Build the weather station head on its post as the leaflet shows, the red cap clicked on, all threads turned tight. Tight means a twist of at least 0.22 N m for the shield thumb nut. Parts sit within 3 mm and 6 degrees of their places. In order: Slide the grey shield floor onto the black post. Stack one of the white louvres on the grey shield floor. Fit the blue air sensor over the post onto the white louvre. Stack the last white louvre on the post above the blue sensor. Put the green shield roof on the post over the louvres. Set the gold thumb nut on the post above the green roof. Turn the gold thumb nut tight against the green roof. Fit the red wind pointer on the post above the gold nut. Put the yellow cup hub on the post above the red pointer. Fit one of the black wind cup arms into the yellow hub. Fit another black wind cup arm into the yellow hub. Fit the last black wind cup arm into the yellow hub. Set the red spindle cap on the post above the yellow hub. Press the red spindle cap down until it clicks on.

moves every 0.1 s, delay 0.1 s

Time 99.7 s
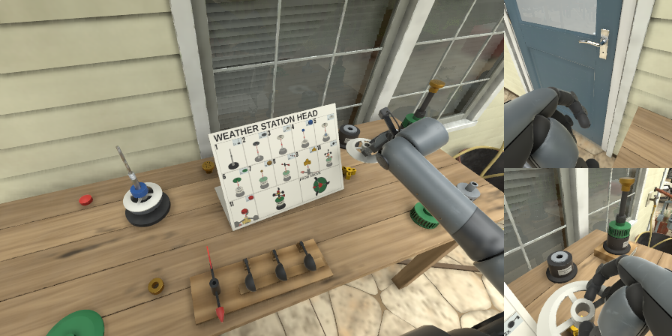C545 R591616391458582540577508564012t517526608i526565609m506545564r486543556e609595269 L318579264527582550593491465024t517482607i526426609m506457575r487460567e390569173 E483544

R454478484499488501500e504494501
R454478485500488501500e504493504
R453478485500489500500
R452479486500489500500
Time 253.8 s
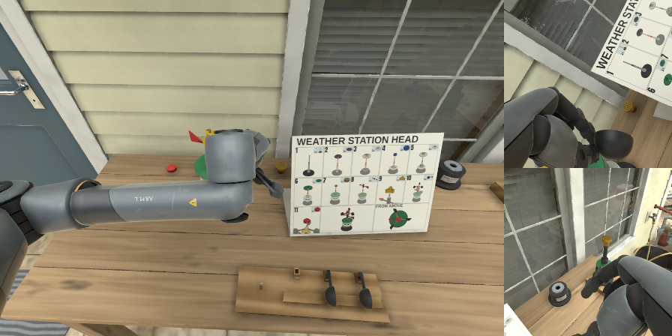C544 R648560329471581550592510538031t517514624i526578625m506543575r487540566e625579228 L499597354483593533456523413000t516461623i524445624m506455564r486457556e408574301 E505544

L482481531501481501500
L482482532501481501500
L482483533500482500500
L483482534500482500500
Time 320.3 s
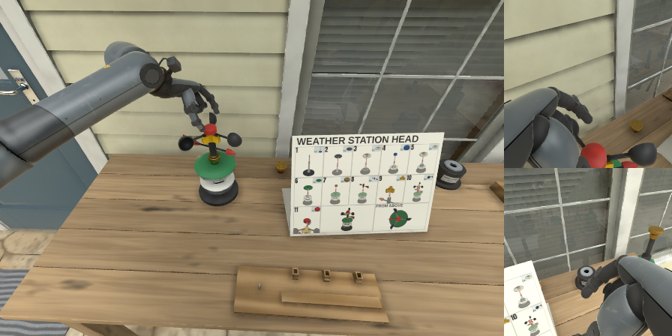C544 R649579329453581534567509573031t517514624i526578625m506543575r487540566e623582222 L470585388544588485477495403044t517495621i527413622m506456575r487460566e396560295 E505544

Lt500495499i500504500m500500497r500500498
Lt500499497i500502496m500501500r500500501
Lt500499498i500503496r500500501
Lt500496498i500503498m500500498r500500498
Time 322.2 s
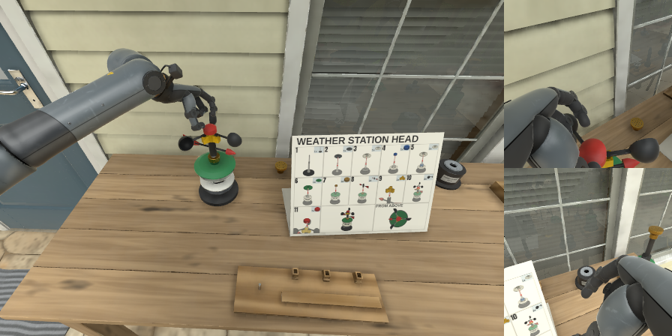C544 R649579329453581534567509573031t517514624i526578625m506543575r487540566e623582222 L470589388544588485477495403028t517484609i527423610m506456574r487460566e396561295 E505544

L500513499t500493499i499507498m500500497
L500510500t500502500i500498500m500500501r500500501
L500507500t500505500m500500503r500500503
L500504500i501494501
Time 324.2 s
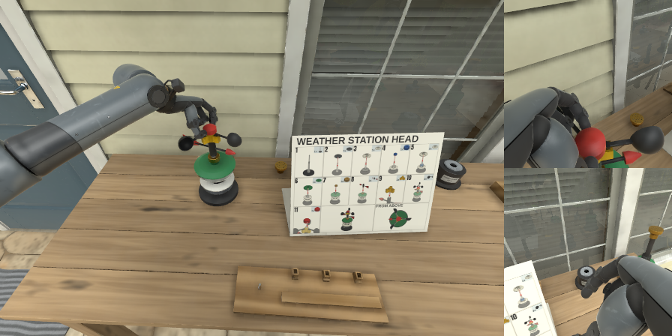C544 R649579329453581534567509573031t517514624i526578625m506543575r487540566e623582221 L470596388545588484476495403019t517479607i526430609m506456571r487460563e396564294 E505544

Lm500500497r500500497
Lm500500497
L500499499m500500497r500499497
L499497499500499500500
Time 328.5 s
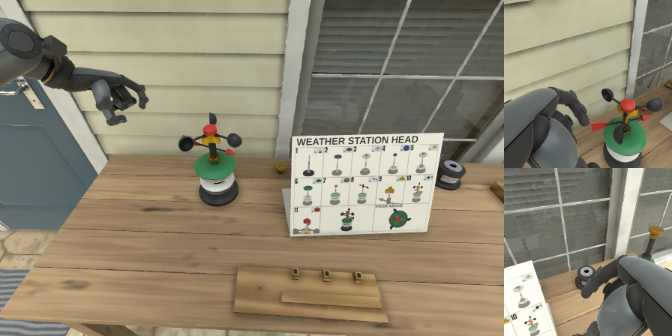C544 R649580329453581534567509573031t517514624i526578625m506543575r487540566e623582221 L433571369545588484477494403029t517485608i527422609m506457575r487460566e378545268 E505544

hold
hold
hold
hold
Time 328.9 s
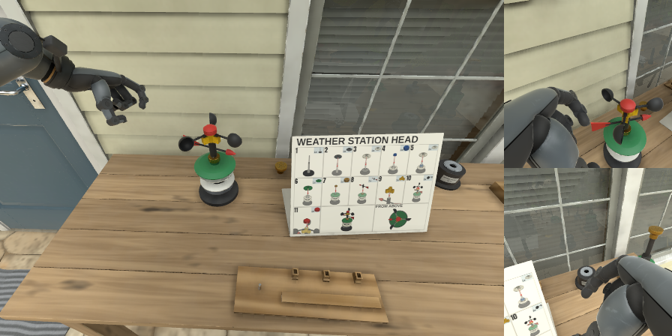C544 R649580329453581534567509573031t517514624i526578625m506543575r487540566e623582222 L433572369545588484477494403029t517485608i527422609m506457575r487460566e378545268 E505544

hold
hold
hold
hold
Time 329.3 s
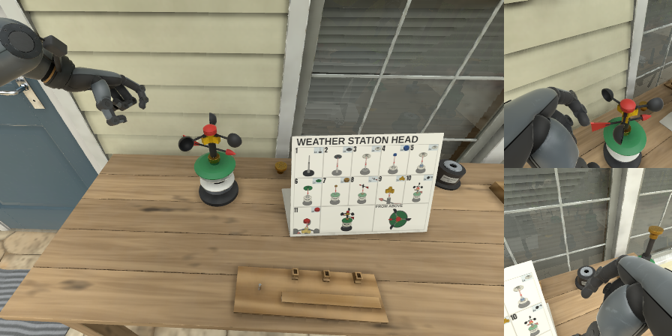C544 R649580329453581534567509573031t517514624i526578625m506543575r487540566e623582221 L433572369545588484477494403029t517485608i527422609m506457575r487460566e378545268 E505544

done
